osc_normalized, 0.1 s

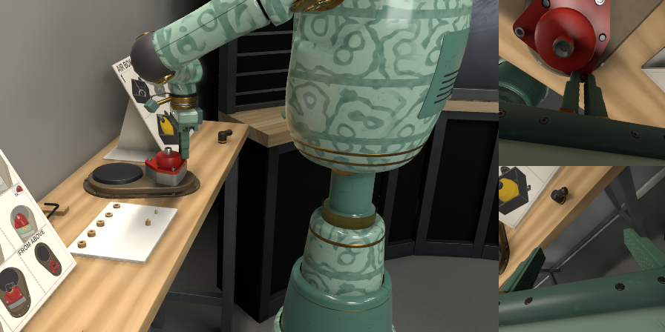R 324 -307 954, 73 29 -62, 4 -92 -39, 110. L 416 95 934, 0 0 -100, 79 -61 0, 8. Base. Camera -426 1113 1422, 50 -79 -37, -84 -55 4

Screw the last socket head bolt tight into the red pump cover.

[0.000, 0.000, 0.000, 0.000, 0.000, 0.000, -1.00, -0.004, -0.001, 0.000, 0.001, 0.002, -0.216, 0.99, 0.000, 0.000, 0.000]
